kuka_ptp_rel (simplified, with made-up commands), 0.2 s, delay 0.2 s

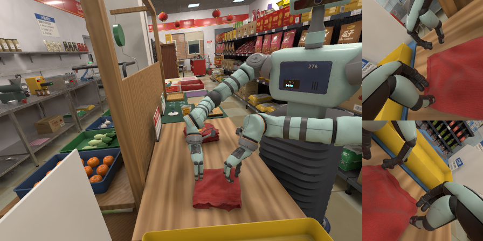R joints 58 29 -43 64 83 -61 -4, 619 -92 902, 6 4 -100, 64 76 7, 20, tips 13 23 105, 18 55 106, 3 56 106. L joints 68 25 -71 86 58 -88 100, 538 -2 902, 0 0 -100, -100 8 0, 18, tips 13 -24 104, 17 -55 105, 3 -55 106. Torso joints 297. Base. Camera 941 312 1333, -51 -77 -37, -81 58 -10

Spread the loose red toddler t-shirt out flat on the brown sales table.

R: PTP_REL {A1 -3.62, A2 3.92, A3 1.63, A4 6.03, A5 2.22, A6 0.22, A7 -2.26}
R: GRIP(20.1)
L: PTP_REL {A1 0.44, A2 -3.69, A3 -0.82, A4 1.04, A5 0.59, A6 -8.66, A7 8.26}
